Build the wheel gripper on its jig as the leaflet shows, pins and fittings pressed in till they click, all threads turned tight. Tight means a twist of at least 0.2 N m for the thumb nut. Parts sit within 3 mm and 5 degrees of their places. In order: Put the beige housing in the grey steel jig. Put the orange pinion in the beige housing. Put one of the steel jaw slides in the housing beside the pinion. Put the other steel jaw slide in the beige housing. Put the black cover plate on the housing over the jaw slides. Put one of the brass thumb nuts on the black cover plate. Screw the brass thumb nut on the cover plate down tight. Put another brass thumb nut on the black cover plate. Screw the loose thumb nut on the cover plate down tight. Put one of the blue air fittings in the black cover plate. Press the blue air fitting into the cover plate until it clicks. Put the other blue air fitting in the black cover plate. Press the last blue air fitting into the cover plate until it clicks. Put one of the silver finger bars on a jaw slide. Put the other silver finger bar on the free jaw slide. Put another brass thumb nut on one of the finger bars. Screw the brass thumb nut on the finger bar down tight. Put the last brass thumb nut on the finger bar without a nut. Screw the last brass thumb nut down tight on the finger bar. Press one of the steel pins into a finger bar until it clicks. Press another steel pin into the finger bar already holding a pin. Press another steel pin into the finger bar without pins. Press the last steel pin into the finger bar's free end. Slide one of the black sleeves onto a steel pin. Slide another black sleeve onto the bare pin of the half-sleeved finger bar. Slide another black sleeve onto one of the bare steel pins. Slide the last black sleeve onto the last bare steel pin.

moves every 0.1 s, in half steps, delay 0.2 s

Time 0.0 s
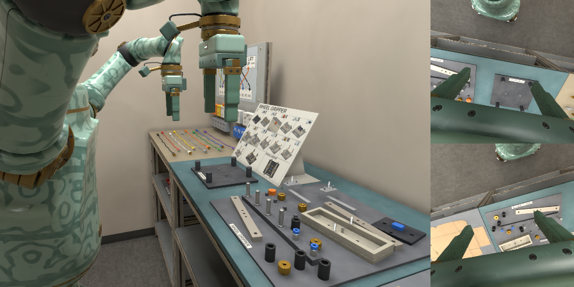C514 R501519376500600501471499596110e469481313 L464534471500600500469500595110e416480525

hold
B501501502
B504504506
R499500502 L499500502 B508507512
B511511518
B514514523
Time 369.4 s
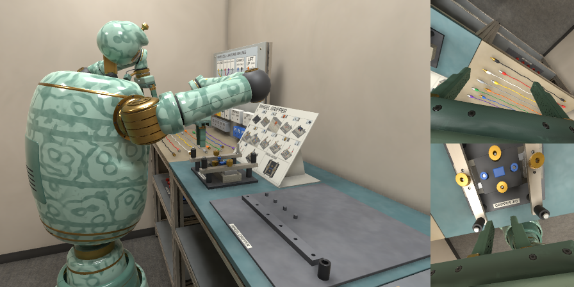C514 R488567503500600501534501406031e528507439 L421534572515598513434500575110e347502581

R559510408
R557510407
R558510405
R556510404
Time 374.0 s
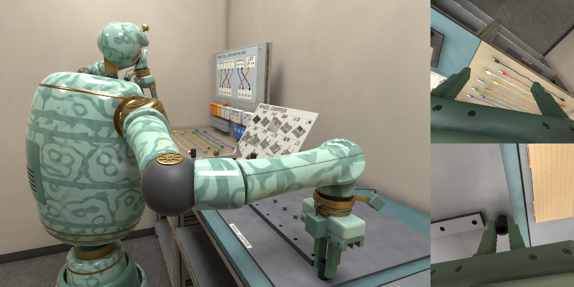C514 R551592366499600499534499406019e482540349 L421534572515598513434500575110e347502581

R488458565500500500500e513494504 Le499500502
R484468589e522500509
R482478601e528498511
R480484607e540498519
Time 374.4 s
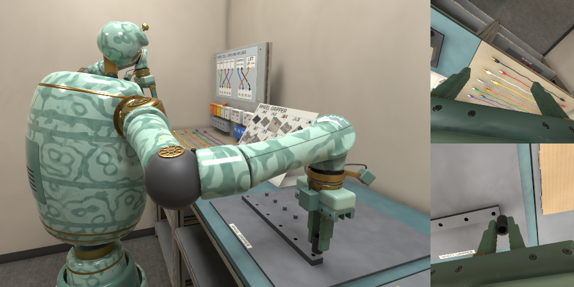C514 R549583379500600499534499406019e484538350 L421534572515598513434500575110e347502582

R480484607e542496520
R481484605e550490527
R480484607
R482484608
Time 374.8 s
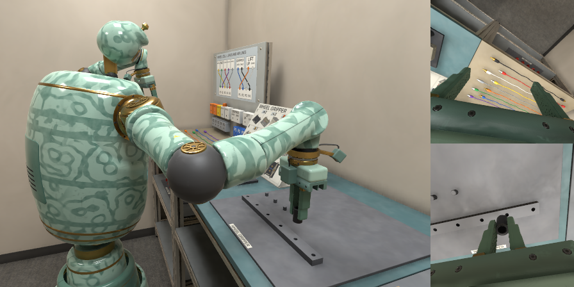C514 R545580402500600499534499406019e494537354 L421534572515598513434500575110e347502582

R482484608
R480484607
R480484607
R480484607
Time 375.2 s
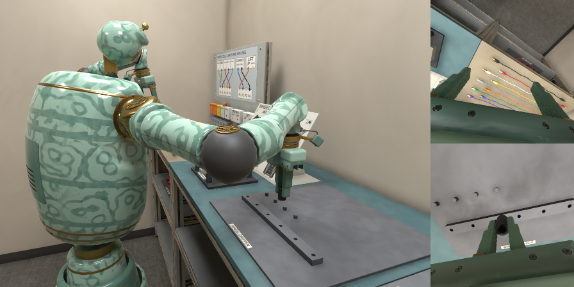C514 R541576428500600499534499406019e507530363 L421534572515598513434500575110e347502582

R480484607
R482482608e558454582
R482482608e552454588
R482484608e542460593
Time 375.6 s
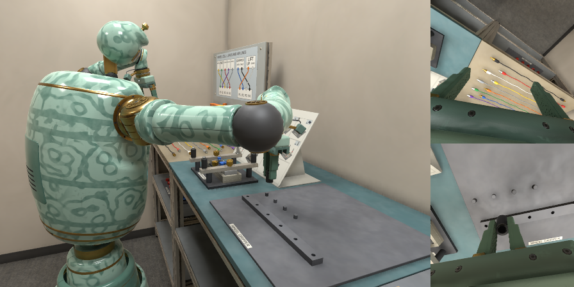C514 R538573448500600499534499406019e520520379 L421534572515598513434500575110e347502582

R482486608e538466598
R482484610
R482482610
R482482608
